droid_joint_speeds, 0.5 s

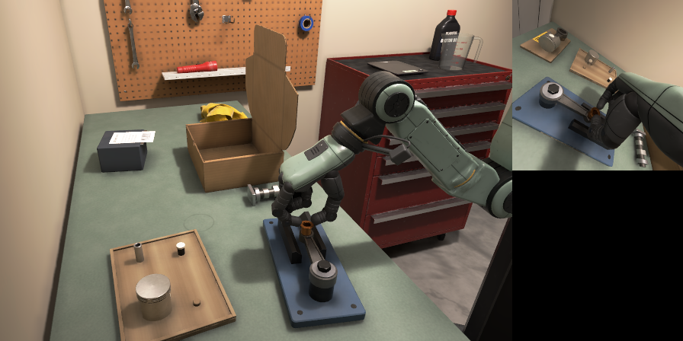R joints 4 4 128 -2 -95 2, 548 -19 81, 0 0 -100, 99 -12 0, 7, tips 23 37 129, 24 72 130, 8 54 78, -14 51 70. Torso joints 652. Base. Camera 778 497 490, -23 -85 -47, -97 25 1

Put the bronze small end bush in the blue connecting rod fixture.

[0.00, 0.00, 0.00, 0.00, 0.00, 0.00, 1.00, 0.000, 0.000, 0.000, 0.000, 0.000, 0.000, 0.000, 0.000, 0.000, 0.000, 0.000, 0.000, 0.000, 0.000, 0.000, 0.000]
